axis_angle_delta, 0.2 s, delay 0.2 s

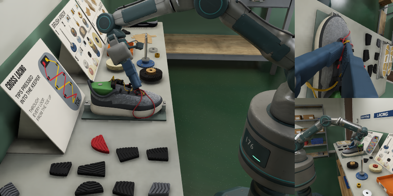R 559 -237 958, -23 63 -74, 42 75 52, 4. Base. Camera 849 650 1502, -29 -79 -54, -94 34 2

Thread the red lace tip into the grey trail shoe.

position: 0.0 -0.2 0.0; rotation: 0.47 0.80 0.37 1.8; gripper: 0.4
